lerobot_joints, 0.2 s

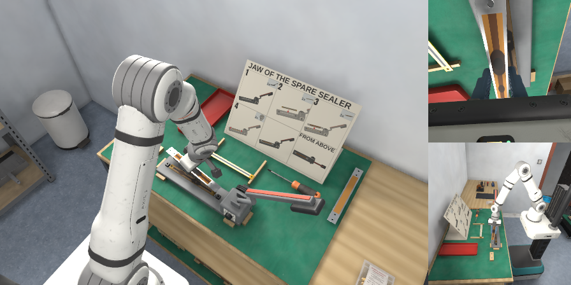R joints -8 32 126 54 24 -121, 484 135 80, 6 34 -94, -98 19 0, 27. Torso joints 532. Base. Camera 31 -288 978, 51 36 -78, 55 -84 -3
{"j1.pos": -8.2, "j2.pos": 32.2, "j3.pos": 126.5, "j4.pos": 53.8, "j5.pos": 23.8, "j6.pos": -121.3, "grip.pos": 25, "t1.pos": 532.3, "forward.pos": 0.0, "left.pos": 0.0, "turn_left.pos": 0.0}

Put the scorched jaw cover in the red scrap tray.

{"j1.pos": -11.4, "j2.pos": 34.0, "j3.pos": 120.9, "j4.pos": 52.8, "j5.pos": 20.2, "j6.pos": -103.3, "grip.pos": 20, "t1.pos": 532.4, "forward.pos": 0.0, "left.pos": 0.0, "turn_left.pos": 0.0}
